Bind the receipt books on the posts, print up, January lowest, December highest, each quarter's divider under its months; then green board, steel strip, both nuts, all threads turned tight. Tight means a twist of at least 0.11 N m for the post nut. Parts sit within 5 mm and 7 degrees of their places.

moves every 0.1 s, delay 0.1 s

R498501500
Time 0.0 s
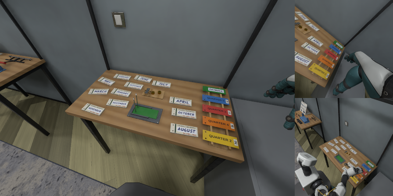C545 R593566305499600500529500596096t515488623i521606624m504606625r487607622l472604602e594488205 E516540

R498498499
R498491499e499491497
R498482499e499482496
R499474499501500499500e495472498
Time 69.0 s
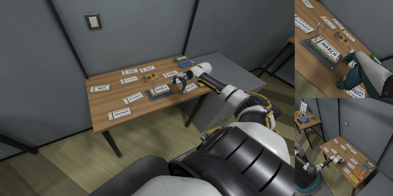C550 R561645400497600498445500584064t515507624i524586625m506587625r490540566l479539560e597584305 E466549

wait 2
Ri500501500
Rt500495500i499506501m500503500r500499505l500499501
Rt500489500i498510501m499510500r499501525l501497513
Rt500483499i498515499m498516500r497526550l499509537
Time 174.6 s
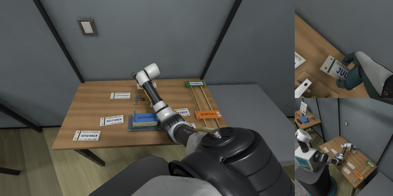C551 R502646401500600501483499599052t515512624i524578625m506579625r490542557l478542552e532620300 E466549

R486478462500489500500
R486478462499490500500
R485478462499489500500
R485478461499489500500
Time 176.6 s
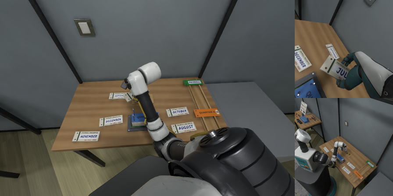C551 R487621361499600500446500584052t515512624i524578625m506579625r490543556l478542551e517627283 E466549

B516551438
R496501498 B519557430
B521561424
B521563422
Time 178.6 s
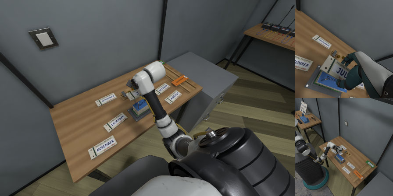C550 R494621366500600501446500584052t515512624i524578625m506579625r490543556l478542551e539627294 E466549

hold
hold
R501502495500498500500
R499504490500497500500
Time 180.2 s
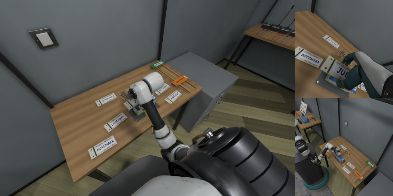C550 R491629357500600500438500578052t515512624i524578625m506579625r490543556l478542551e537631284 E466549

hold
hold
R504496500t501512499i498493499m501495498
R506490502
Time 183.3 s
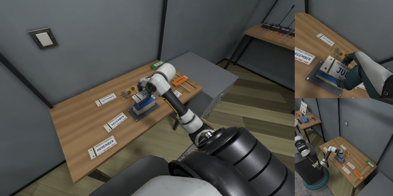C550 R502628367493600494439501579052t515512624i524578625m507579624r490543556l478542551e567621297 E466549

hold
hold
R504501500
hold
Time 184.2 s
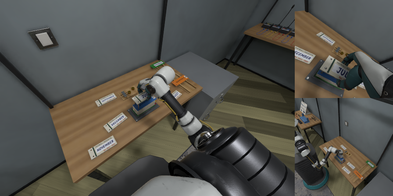C550 R502632367493600494439501579052t515512624i524578625m507579625r490543556l478542551e566622295 E466549

hold
hold
hold
R503509500501500500500
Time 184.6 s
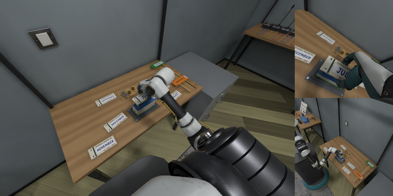C550 R502632367493600494439501579052t515512624i524578625m507579625r490543556l478542551e566622294 E466549

R503517500
R503524500
R503525500501500499500
R503523500
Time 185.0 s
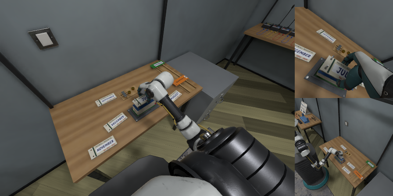C550 R502640367494600495439500579052t515512624i524578625m507579625r490543556l478542551e564625290 E466549

R502519500t500509500i500495500m499496500
R502512501t500503500i500498500m500499500
R503507500t500499500i500501500m500501500
Rt500497500i500503500m500503500
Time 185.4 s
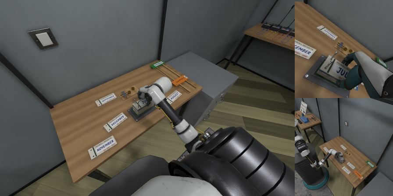C550 R502645367495600495439500579054t515510624i524579625m507579625r490543556l478542551e563626288 E466549

R503501500t500495500i500505500m500505500
Rt500495500i500507500m500506500r500498503l501498504
Rt500498500r500499503l500499503
Rr500498507l501498506
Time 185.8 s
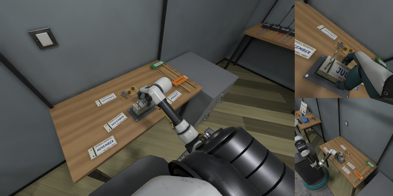C550 R502645367495600495439500579065t515506624i524586625m507585625r490542558l478540553e563626288 E466549

R504496501t500501500r500500504
R507486504t500501500r500500504l500500502
R517483512500499500500r500500502l500500502
R531489524501498499500r500500502
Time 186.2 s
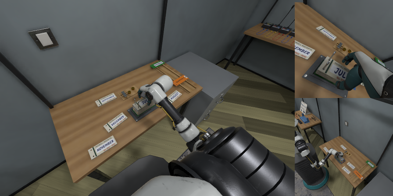C550 R504641369495600495439500579065t515507624i524586625m507586625r490541563l478540557e567623292 E466549

R542497532501498499500
R547500534502498499500r500499501l500500501
R549502532502497499500r500499501l501500501
R550504527502497499500
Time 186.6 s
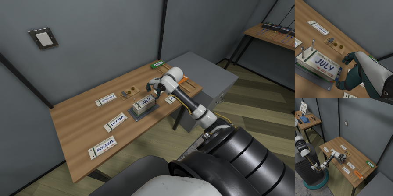C550 R521640382497600497436500577065t515507624i524586625m507586625r490541565l478539559e586608300 E466549

R552509522501497499500r500500501
R553516517502498499500l500500501
R553521511502498499500
R553523506502497499500
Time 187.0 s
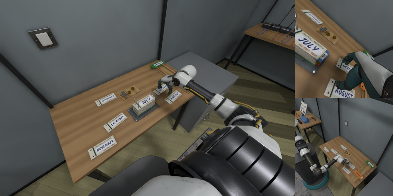C550 R541645390499600499434500575065t515507624i524586625m507586625r490541566l479539560e599593302 E466549

R546522503
R535523501501498500500
R521518500
R510509499
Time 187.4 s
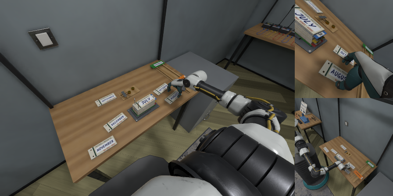C550 R555654391499600501431499573065t515507624i524586625m507586625r490541566l479539560e603587301 E466549

hold
hold
R502501499
R502503499
R501509500
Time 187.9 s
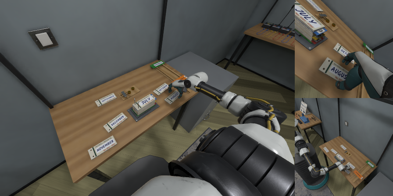C550 R556654391499600501431499573065t515507624i524586625m507586625r490541566l479539560e603587301 E466549

R501515500
R501519499
R501517499t500505500i500495500m500495500
R501512499
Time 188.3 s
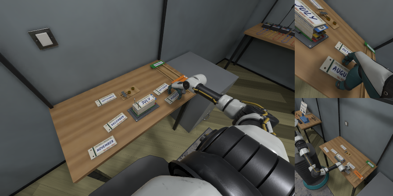C550 R555659391499600501431499573064t515507624i524586625m507586625r490541566l479539560e599594299 E466549

R502506500500500499500t500505500i500495500m500495500
Rt500505500i500495500m500495500
Ri500495500
Rt500505500m500500501
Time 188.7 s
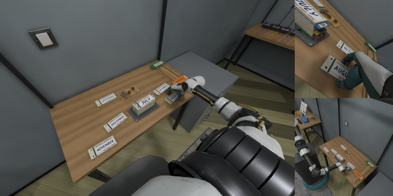C550 R555661391500600501431499573055t515511624i524581625m507580625r490541566l479539560e598596300 E466549

Rt500504500i499499500m500499500l500500499
Rt500509500i499498500m500497500r500500497l500500497
Rl501500497
R502500499t500509499i500496500m500496499r500500497
R502496499m500495499r500500497l501501498
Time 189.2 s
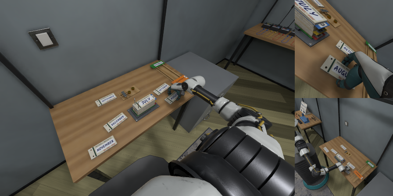C550 R555661391500600501431499573053t515512625i524580625m507580625r490541564l479539557e598596300 E466549

R502489499
R502484499r500500497l500500498
R502488498r500500497l500500498
R502496498
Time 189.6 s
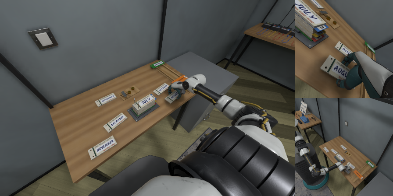C550 R555656391500600501431500573052t515512624i524580626m507579625r490541561l479540555e602590300 E466549

Rr500501497l500501498
hold
hold
R497491501r499501499l500501499
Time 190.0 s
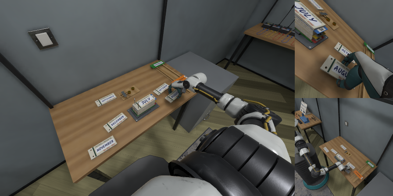C550 R555656391500600501431500573052t515512624i524580626m507579625r490541557l479541553e602590300 E466549

R489481502
R477471504500501500500
R466469504
R459469503500502501500
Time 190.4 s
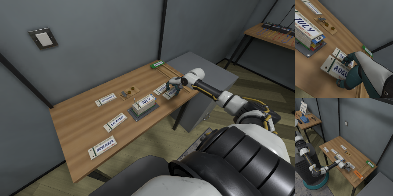C550 R546646393500600501432500573052t515512624i524580626m507579625r490542557l478542552e599591303 E466549

R456471499500502501500
R456475490500502500500
R456478482
R457480477500502500500
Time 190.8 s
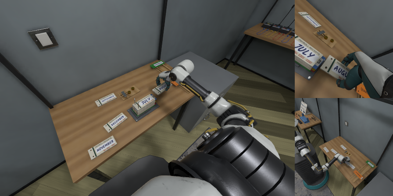C550 R527635390500600500434500575052t515512624i524580626m507579625r490542557l478542552e588602305 E466549

R458480475
R459481472500502501500
R460482470
R464487466500502500500
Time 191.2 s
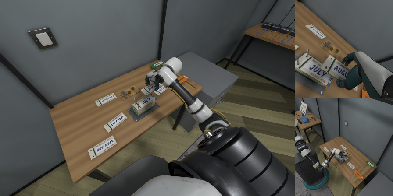C550 R510627380500600501436499577052t515512624i524580626m507579625r490542557l478542552e572614303 E466549

R466491462
R468497458
R470500458499501500500
R477505465499502500500
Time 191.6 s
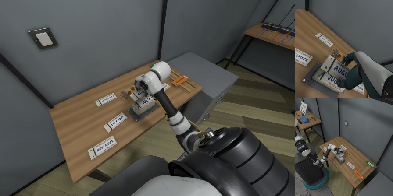C550 R495624364500600501437499578052t515512624i524580626m507579625r490542557l478542552e547627293 E466549

R486508476
R495510489
R500510497
R503510501
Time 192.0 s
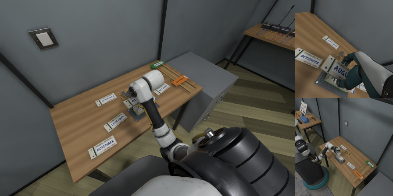C550 R491627358500600500438500579052t515512624i524580626m507579625r490542557l478542552e536630285 E466549

R503510501
hold
hold
hold
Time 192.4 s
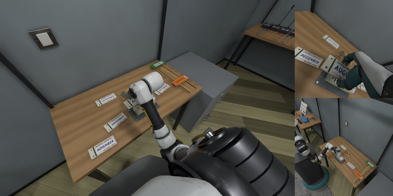C550 R491629358500600501438499579052t515512624i524580626m507579625r490542557l478542552e536631284 E466549

R503497501t501512499i499495499m499494499r500501499
R505491502l500500499
R512489509m499493499
R522492516i500495500
R531497524
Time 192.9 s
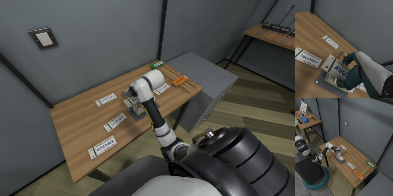C550 R493625359500600500438500579052t515512624i523579625m506579625r490543556l478542551e543629290 E466549

R536501527
R532502525
R524502517
R514500509
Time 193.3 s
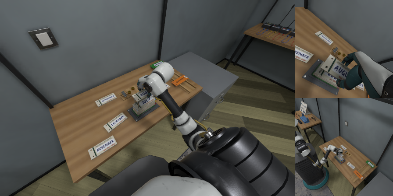C550 R504625369500600500438500579052t515512624i524579626m506579625r490543556l478542551e566620298 E466549

hold
R504501500501500500500
hold
hold
